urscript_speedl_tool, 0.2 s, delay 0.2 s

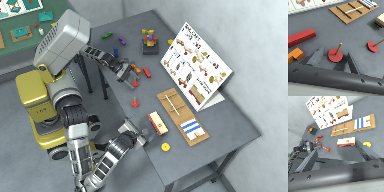R -1 954 537, 41 52 75, 67 39 -63, 110. L -51 1169 945, 72 61 -31, -40 0 -92, 66. Base. Camera 1186, 0 81 59, 100 0 0

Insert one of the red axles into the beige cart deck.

speedl(in_tool([0.000, 0.000, 0.000, 0.00, 0.00, 0.00]), a=5) # right
rq_move(0) # right
speedl(in_tool([-0.002, 0.000, 0.000, 0.01, -0.02, 0.02]), a=5) # left
rq_move(185) # left
set_base([0.000, 0.000, 0.00])
